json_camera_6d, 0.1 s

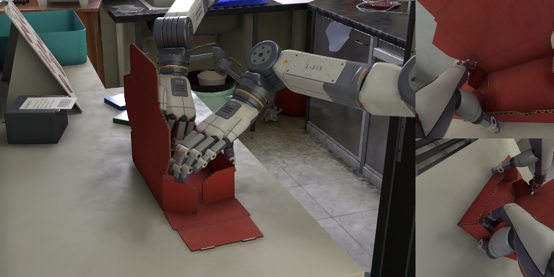R -73 7 1251, -27 83 48, 34 55 -76, 10, tips 15 35 123, 23 60 124, 5 60 123, -10 43 57, -22 42 52. L 2 60 1094, -13 94 32, 73 -13 67, 96, tips 12 8 124, 21 -130 107, 2 -131 109, -13 -131 105, -31 -125 83. Base. Camera 1311, 0 -92 -39
{"right": {"position": [-0.073, 0.007, 1.251], "rotation": [0.901, 0.039, 0.432, 0.340, 0.553, -0.760], "gripper": 0.010, "thumb": [0.015, 0.035, 0.123], "index": [0.023, 0.060, 0.124], "middle": [0.005, 0.060, 0.123], "ring": [-0.010, 0.043, 0.057], "little": [-0.022, 0.042, 0.052]}, "left": {"position": [0.002, 0.060, 1.094], "rotation": [-0.667, -0.324, 0.671, 0.733, -0.129, 0.667], "gripper": 0.096, "thumb": [0.012, 0.008, 0.124], "index": [0.021, -0.130, 0.107], "middle": [0.002, -0.131, 0.109], "ring": [-0.013, -0.131, 0.105], "little": [-0.031, -0.125, 0.083]}, "base": [0.000, 0.000, 0.000]}

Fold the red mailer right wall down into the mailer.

{"right": {"position": [-0.074, 0.010, 1.251], "rotation": [0.899, 0.022, 0.437, 0.338, 0.601, -0.724], "gripper": 0.000, "thumb": [0.019, 0.064, 0.109], "index": [0.021, 0.048, 0.119], "middle": [0.006, 0.049, 0.118], "ring": [-0.010, 0.043, 0.056], "little": [-0.022, 0.042, 0.051]}, "left": {"position": [0.002, 0.066, 1.096], "rotation": [-0.668, -0.323, 0.670, 0.737, -0.163, 0.656], "gripper": 0.096, "thumb": [0.013, 0.007, 0.124], "index": [0.021, -0.130, 0.107], "middle": [0.003, -0.122, 0.114], "ring": [-0.013, -0.131, 0.104], "little": [-0.030, -0.125, 0.084]}, "base": [0.000, 0.000, 0.000]}
